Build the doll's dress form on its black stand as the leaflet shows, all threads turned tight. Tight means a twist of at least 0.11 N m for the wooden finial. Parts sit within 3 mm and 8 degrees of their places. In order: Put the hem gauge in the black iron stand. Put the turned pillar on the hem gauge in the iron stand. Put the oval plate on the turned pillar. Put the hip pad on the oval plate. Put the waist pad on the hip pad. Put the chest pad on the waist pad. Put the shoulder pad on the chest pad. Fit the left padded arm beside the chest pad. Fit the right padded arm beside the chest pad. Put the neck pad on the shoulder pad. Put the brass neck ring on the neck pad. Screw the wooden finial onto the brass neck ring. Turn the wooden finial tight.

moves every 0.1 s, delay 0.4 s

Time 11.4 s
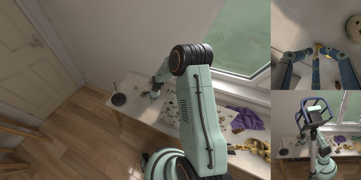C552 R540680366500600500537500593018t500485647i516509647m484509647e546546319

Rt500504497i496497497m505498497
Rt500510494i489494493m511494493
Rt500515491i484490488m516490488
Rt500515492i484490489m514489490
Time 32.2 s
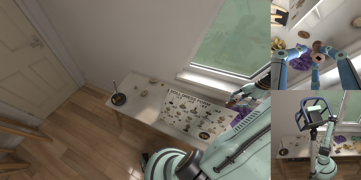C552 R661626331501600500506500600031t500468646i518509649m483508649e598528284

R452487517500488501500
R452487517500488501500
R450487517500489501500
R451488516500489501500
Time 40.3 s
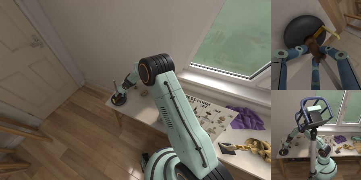C552 R461673375450586510416449519031t500468646i519508649m483508648e519555318

Ri515509504m485509504
Ri516509504m485509504
Ri515510502m485509502
Ri515510500m484510501
Ri515510500m484510500
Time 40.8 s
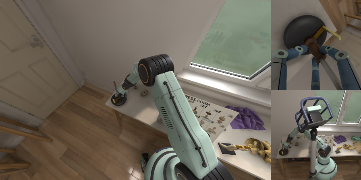C552 R461674375450586511416449519033t500468646i520509649m482509648e519555318

Ri516510499m484510499
Ri516510497m484510498
Ri516510496m484509497
Ri516510496m484509496
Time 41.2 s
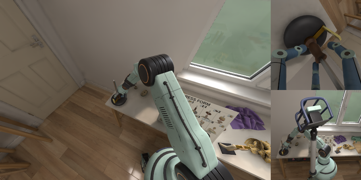C552 R461674375450586511416449519064t500466646i539521652m463521652e519555318

Ri516509495m484509494
Ri516508495m485509494
Ri517507495m485509493
Ri516507492m489506494
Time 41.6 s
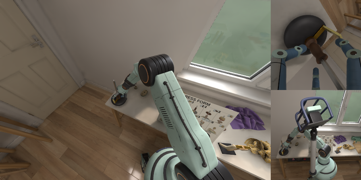C552 R461674375450586511416449519092t500466646i554532651m443533651e519555318

Ri501500498m492504495
Ri491495503
Ri486493505
Rt500501500i487493504m499501500
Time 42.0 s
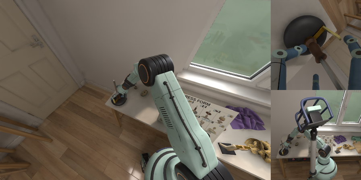C552 R461674375450586511416449519118t500467646i570540647m425544644e519555318

Rt500502499i490495502
Rt500503499i492495501
Rt500502499i490494501
Ri488492502
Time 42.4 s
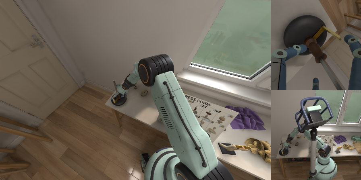C552 R461674375450586511416449519122t500466646i567538647m417547639e519555318

Ri486491502
Rt500499500i486490501
Rt500499501i487489501
Rt500498501
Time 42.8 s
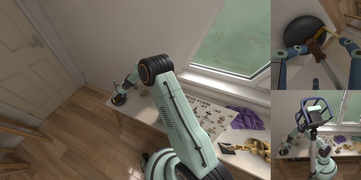C552 R461674375450586510416449519114t500469645i558534648m416548640e519555318

hold
R501501502
R504494501
R508484500
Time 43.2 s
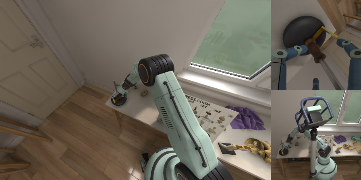C552 R461673375450586510416449519111t500469645i554532649m417548640e519555318

R518476499
R530473499i491494500
R541477502500498499500i494495500
R549486505500497498500
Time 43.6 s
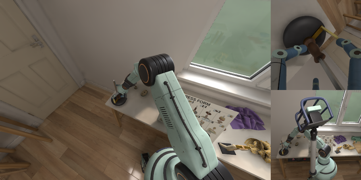C552 R462672375450586510416449519111t500467646i553530649m417548640e520554318

R552494509500497498500t500499501
R553496511500497497500
R553497511500497497500t500499500
R553497511500497497500
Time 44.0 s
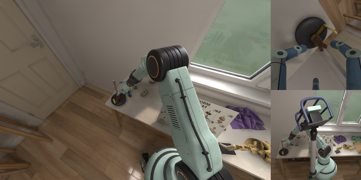C552 R473662375450586510416449518102t500467646i542522650m417548640e527545314

R553497511500496497500
R553498512500496498500
R554498512500497498500
R554498511500497497500
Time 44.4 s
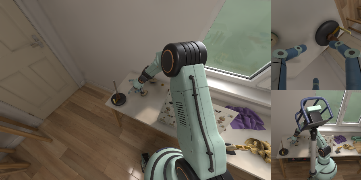C552 R496660379453588509413452514101t500466647i541520650m417548640e539542316

R554497510500497497500
R554498508500497497500
R554499505500497498500
R554500501500498498500
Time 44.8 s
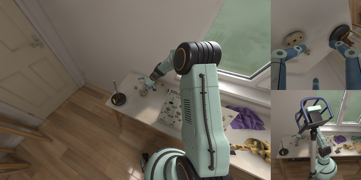C552 R520659384455589506411455509101t500466646i541520650m417548640e550543318

R554500496500498498500
R552501492500498498500
R552502488500498498500
R553502485
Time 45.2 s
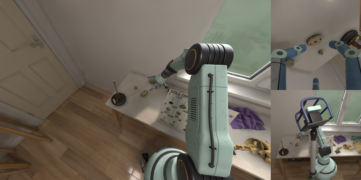C552 R544658387458591505409458505101t500466646i541520650m417548640e561546319

R552503483500499499500
R552503482500499499500
R551503481500498499500
R551504481
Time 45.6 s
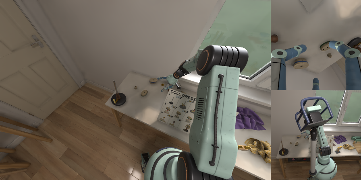C552 R567658384460592504408460502101t500466646i541520650m417548640e573547318

R551504481500498498500
R551504480
R551505478499498498500
R549505479499498498500
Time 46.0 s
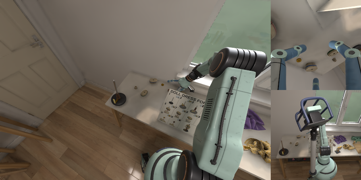C552 R590660377461592503408461500101t500466646i541520650m417548640e584548314

R549505479500498498500
R549505478500498499500
R549505478500498499500
R550506477500498498500
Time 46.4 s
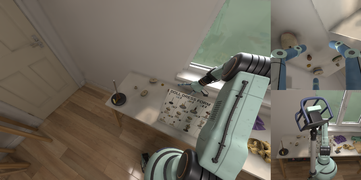C552 R612661368463593502407463498101t500466646i541520650m417548640e596551311

R548507475499498498500
R546508473499497498500
R545510471500497498500
R542512468500498498500
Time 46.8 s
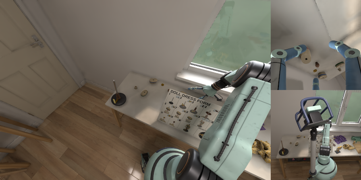C552 R634664358464593501407464495101t500466646i541520650m417548640e607557306

R541514466500498498500
R538515465500498498500
R537515464500498498500
R537516463499497498500
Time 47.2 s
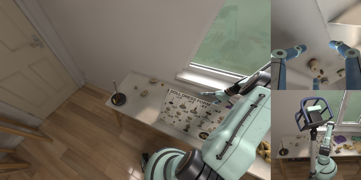C552 R655667347467594499406467491101t500466646i541520650m417548640e618564301

R536516464
R534515466500498498500
R527512472500498498500
R519508480
